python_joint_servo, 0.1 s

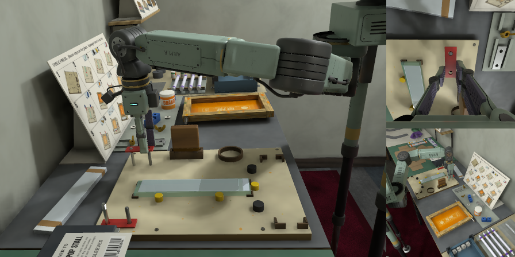R joints -67 107 85 93 72 94 -27, 727 167 82, 0 0 -100, 0 -100 0, 23. Torso joints 586. Base. Camera 529 888 454, 9 -90 -42, -100 -7 -7
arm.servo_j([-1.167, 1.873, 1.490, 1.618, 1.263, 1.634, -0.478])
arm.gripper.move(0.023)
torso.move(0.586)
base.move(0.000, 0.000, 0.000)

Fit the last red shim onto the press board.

arm.servo_j([-1.169, 1.849, 1.515, 1.639, 1.287, 1.606, -0.487])
arm.gripper.move(0.014)
